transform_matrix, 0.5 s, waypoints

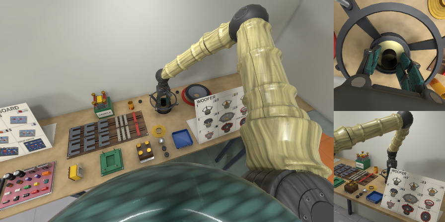R 780 -228 74, 0 0 -100, -2 100 0, 52. Base. Head -19 52. Camera 121 -25 845, 58 -20 -79, -33 -94 0
matrix: -1.000 -0.021 0.005 0.780 -0.021 1.000 -0.002 -0.228 -0.005 -0.002 -1.000 0.074; gripper: 0.052
base: 0.000 0.000 0.000
head: -0.334 0.908

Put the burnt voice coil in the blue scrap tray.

matrix: -1.000 -0.021 0.006 0.781 -0.021 1.000 0.000 -0.227 -0.006 0.000 -1.000 0.074; gripper: 0.033
